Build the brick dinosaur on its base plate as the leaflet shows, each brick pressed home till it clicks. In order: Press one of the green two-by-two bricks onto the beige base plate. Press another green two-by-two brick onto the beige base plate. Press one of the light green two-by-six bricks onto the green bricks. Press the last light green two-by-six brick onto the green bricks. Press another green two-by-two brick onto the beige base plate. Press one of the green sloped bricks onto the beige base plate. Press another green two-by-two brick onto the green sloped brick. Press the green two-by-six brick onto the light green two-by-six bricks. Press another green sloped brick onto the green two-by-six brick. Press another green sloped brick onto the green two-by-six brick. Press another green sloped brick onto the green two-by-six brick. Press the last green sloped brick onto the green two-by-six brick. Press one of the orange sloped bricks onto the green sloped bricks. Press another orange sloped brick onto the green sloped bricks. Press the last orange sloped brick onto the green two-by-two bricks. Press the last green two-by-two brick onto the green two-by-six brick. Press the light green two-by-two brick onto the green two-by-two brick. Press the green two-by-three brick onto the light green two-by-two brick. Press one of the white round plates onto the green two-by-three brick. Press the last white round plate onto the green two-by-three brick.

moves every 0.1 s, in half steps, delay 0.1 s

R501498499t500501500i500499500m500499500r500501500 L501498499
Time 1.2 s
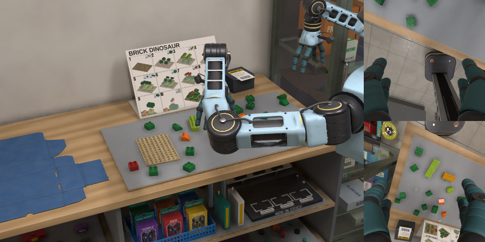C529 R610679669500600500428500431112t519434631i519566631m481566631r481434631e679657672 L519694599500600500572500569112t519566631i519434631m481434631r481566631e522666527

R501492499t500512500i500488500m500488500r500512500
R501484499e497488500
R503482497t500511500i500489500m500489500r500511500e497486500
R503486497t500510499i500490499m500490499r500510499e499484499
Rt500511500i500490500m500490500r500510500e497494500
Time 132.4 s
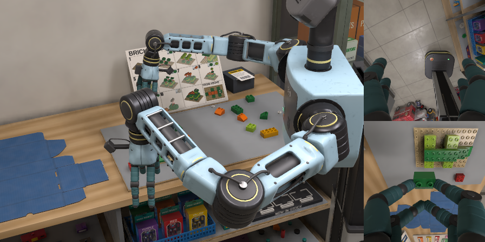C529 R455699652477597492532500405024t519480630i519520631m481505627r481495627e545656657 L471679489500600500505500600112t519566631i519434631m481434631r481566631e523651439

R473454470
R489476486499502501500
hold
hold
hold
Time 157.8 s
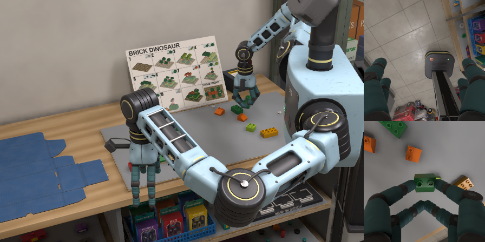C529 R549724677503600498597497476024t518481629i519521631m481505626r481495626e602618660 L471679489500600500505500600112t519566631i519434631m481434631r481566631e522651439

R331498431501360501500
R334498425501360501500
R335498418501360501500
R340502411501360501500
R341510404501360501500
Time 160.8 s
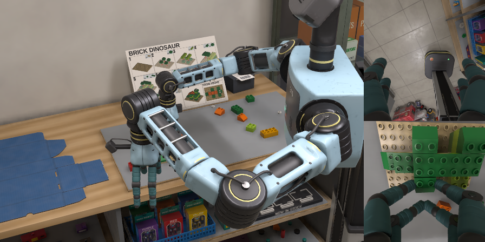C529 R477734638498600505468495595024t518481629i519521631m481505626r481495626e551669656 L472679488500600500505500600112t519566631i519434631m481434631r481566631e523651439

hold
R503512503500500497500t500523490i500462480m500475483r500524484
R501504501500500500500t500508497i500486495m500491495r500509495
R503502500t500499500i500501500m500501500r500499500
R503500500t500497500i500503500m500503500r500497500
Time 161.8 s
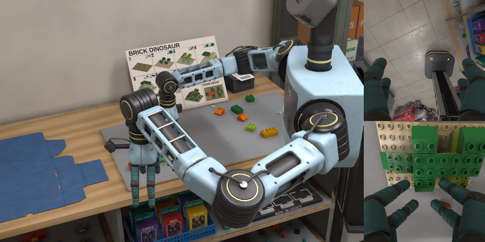C529 R477733639498600505468495595045t518469630i519530631m481521629r481480629e552669657 L471679489500600500505500600112t519566631i519434631m481434631r481566631e523651439

R507416521500498500500t500502501i500499501m500507502r500493502
R515422558499494499500
R523442598496490499500i500501500m500503500
R530476639494486497500
R537510666494484497500r500499500
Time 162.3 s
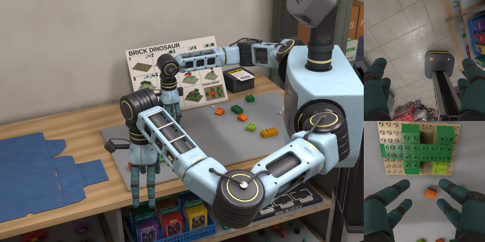C529 R479720648498600504465496594043t518470631i519530631m481529631r481471631e555663660 L471679489500600500505500600112t519566631i519434631m481434631r481566631e523651439

R538554667494484497500
R537586654496484499500
R529596615499488499500
R521588575t500499500
R511560537503496500500
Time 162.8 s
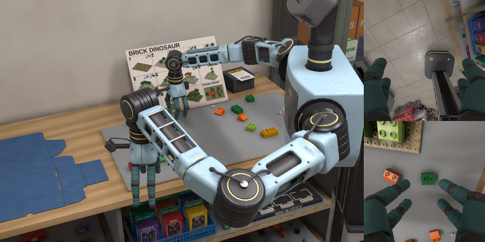C529 R485732678500600499456501590044t518471631i519530631m481530631r481470631e559662662 L471679489500600500505500600112t519566631i519434631m481434631r481566631e523651439

hold
hold
hold
hold
hold
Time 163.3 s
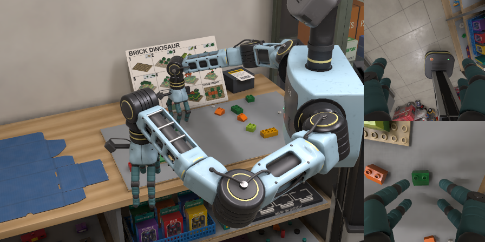C529 R486737681500600500454500589044t518470631i519530631m481530631r481470631e558664661 L471679489500600500505500600112t519566631i519434631m481434631r481566631e523651439

R507502493500498500500
R510506487
R513514487
R509524492t500501500i500499500m500499500r500501500
R506532494t500506499i500492499m500492499r500509498
R503532497t500504500i500496500m500496500r500504500
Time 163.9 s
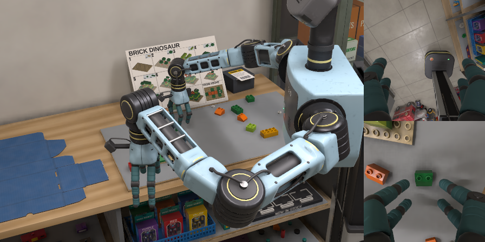C529 R487740680500600500454500589044t518470631i519530631m481530631r481470631e559665662 L471679489500600500505500600112t519566631i519434631m481434631r481566631e523651439

R501526499t500510498i500485497m500485497r500516496
R501516499t500501500i500499500m500500501r500501500
Ri500501501m500502501r500497501
R503504497t500497501i500505502r500493502
Rt500498501
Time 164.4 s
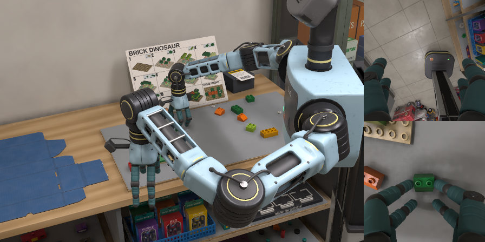C529 R487744679500600500454500589030t518476630i519522630m481521630r481480630e558667660 L471679489500600500505500600112t519566631i519434631m481434631r481566631e523651439

Rt500505500i500495500m500494500r500506500
Rt500512500i500488500m500488500r500512500
Rt500505500i500494499m500495499r500505499
Rt500512495i500479491m500481492r500519492
Rt500524488i500462478m500468481r500532481
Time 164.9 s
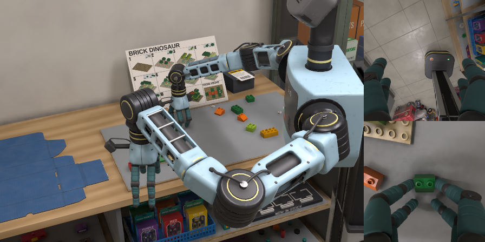C529 R487745679500600500454500589027t518479632i519522632m481518631r481483631e558667660 L471679489500600500505500600112t519566631i519434631m481434631r481566631e523651439

Rt500531482i500454468m500461472r500539472
Ri500456470m500473480r500527480
Rt500532483i500453468m500472479r500528479
hold
hold
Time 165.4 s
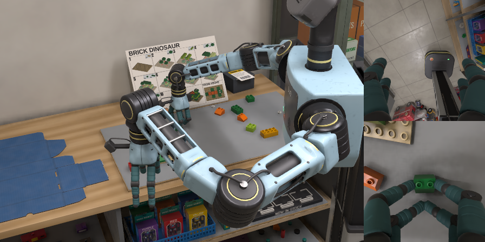C529 R487745679500600500454500589024t518480630i519521631m481505625r481495625e558667660 L471679489500600500505500600112t519566631i519434631m481434631r481566631e523651439

hold
R501470499
R501440496
R497410489501502501500
R490398476501504501500
R472418443501512501500
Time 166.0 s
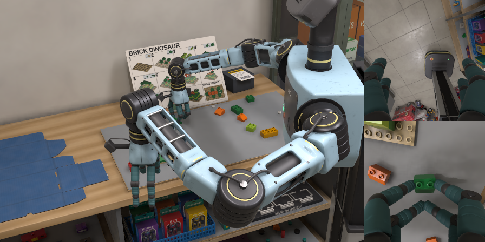C529 R487736679500600500454500589024t518480630i519521631m481505625r481495625e560664662 L471679489500600500505500600112t519566631i519434631m481434631r481566631e523651439

R453450409504518501500
R439484384504522501500
R435504376506522503500
R447514398504518501500
R464516429503514503500
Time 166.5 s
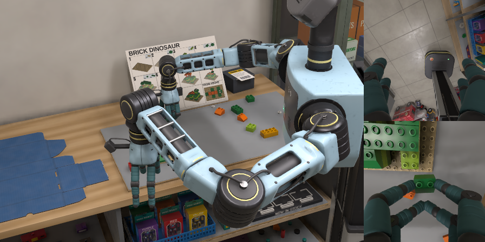C529 R477729661499600503465497594024t518480630i519521631m481505625r481495625e555664660 L471679489500600500505500600112t519566631i519434631m481434631r481566631e523651439

R483512460
hold
hold
hold
Rt501531484i500453467
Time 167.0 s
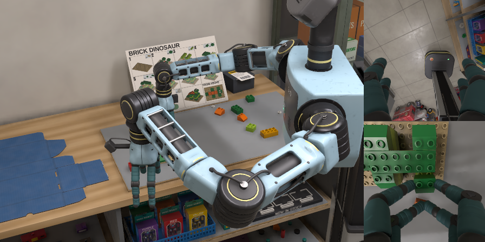C529 R473731654498600504470496595024t518481630i519521631m481505625r481495625e551667657 L471679489500600500505500600112t519566631i519434631m481434631r481566631e523651439

hold
hold
R499502499500502500500
R496506499
R493508499499502501500
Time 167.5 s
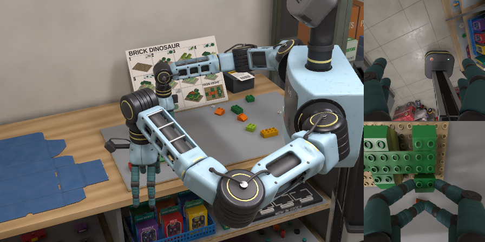C529 R473731654498600504470496595024t519480630i519521631m481505625r481495625e551667657 L471679489500600500505500600112t519566631i519434631m481434631r481566631e523651439

R496508499499502501500
R499508499
R501510499
R501514499
R501520499
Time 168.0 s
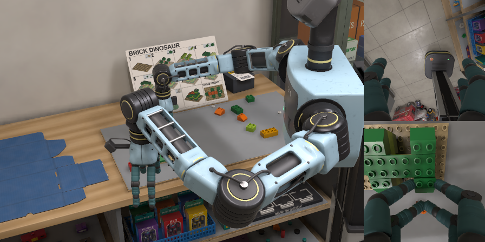C529 R472733654498600503471496596024t519480630i519521631m481505625r481495625e550668656 L472679489500600500505500600112t519566631i519434631m481434631r481566631e523651439

R501522501
R501524501
hold
R501520501
hold
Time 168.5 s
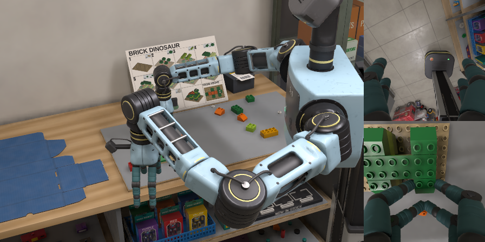C529 R472734654497600503471496596024t519481629i519521631m481505625r481495625e549668655 L472679489500600500505500600112t519566631i519434631m481434631r481566631e522651439

R501518501
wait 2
R501512501t500517494i500473488m500485491r500515491
R503504500501500499500t501500500i500501500m500499500r500499500
R503502500t500498500i500502500m500502500r500498500
R503500500t500496500i500503500m500504500r500496500
R503496500t500491500i500507499m500514502r500487502
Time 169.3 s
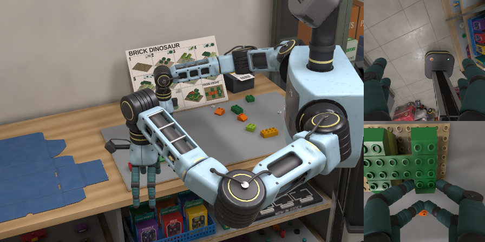C529 R472735654496600504471496596027t519480630i519523631m481506626r481494626e550668656 L472679489500600500505500600112t519566631i519434631m481434631r481566631e522652439

R504490499t500490501i500507500m500517504r500484504
R506482497i500504500m500517504r500483504
R510472499500504500500t500499501m500512503r500488503
R531462503499514499500m500507502r500492502
R559458509497526497500t500501500i500501500m500505501r500495501
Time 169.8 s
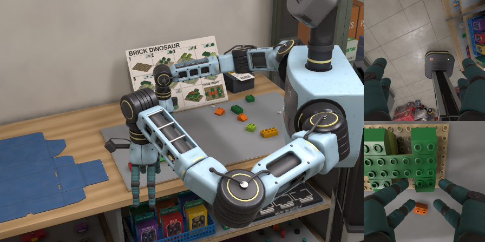C529 R472733654497600504471495596044t519469631i519529631m481524630r481476630e550667656 L471679489500600500505500600112t519566631i519434631m481434631r481566631e523651439

R596466515494540497500m500504501r500496501
R620482517493550496500
R616512515493546496500
R593538512494538494500
R558554508496524496500
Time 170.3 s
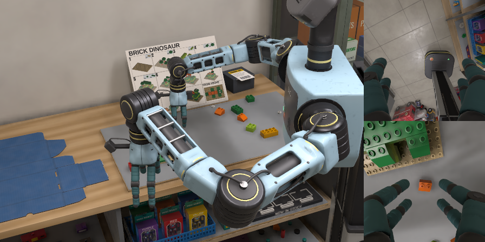C529 R489728656498600502495498600044t519470631i519530631m481530631r481470631e565660665 L472679489500600500505500600112t519566631i519434631m481434631r481566631e523651439

R530556502
R513540502
R507522499
hold
hold
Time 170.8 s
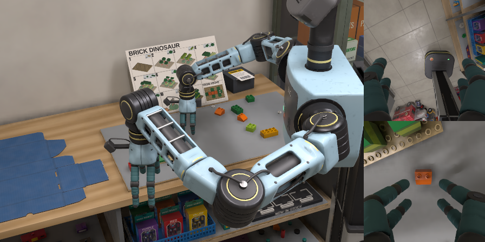C529 R496737657501600500506500600044t519470631i519530631m481530631r481470631e569659666 L471679489500600500505500600112t519566631i519434631m481434631r481566631e523651439

hold
hold
R500512497
R499524496i500499500m500499500r500501500
R501534496t500506499i500491498m500491498r500509498
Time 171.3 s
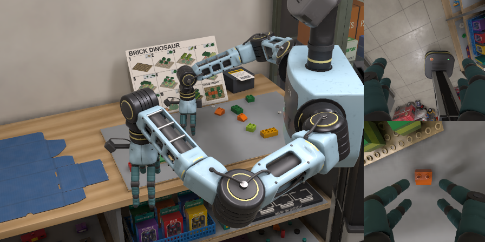C529 R496738657501600500506500600044t519470631i519530631m481530631r481470631e569660666 L471679489500600500505500600112t519566631i519434631m481434631r481566631e523651439

R501536496t500504500i500496500m500496500r500504500
R503530497501500501500t500510498i500485496m500485496r500515496
R501520499t500501501i500501501m500501501r500499501
Rt500499501i500502501
Ri500506502
